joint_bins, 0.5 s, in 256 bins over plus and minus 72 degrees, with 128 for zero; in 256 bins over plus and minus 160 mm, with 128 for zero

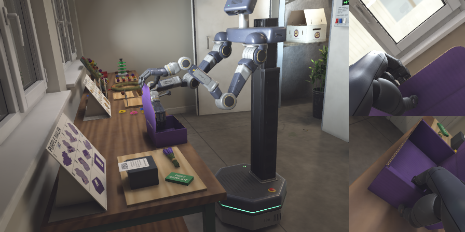R joints -8 58 -15 30 54 -79 -83, 591 34 775, 0 7 -100, -6 100 7, 9, tips 16 39 122, 21 63 124, 4 63 125, -12 62 121, -27 65 110. L joints 13 47 -18 89 12 -61 5, 692 172 1041, 57 -7 -82, -82 9 -57, 26, tips 15 -26 124, 21 -67 125, 4 -68 126, -13 -68 121, -27 -70 109. Torso joints 529. Base. Camera 932 1650 1346, -24 -92 -30, -96 27 -7

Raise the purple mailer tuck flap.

128 128 128 128 128 128 128 0 128 138 124 128 122 127 129 122 127 128 125 129 128 125 127 128 128 128 128 128 128 128 18 128 120 128 128 136 128 128 137 128 128 136 128 128 136 128 128 128 128 128
